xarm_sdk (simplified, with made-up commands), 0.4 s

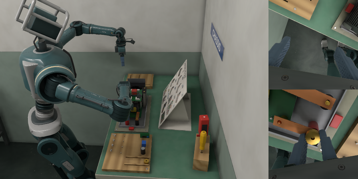R 401 -115 53, 0 1 -100, 14 -99 -1, 24. L 523 298 215, 0 0 -100, -24 -97 0, 84. Base. Camera 44 -1335 995, 28 81 -51, 94 -35 -4
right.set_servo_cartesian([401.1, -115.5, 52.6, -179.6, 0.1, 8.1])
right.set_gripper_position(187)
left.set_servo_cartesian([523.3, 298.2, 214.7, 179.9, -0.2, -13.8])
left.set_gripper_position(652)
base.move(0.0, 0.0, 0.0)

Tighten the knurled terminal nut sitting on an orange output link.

right.set_servo_cartesian([403.1, -115.3, 51.5, -180.1, 0.0, -46.7])
right.set_gripper_position(1)
left.set_servo_cartesian([523.8, 297.8, 214.6, 179.9, -0.2, -13.8])
base.move(0.0, -0.1, 0.0)
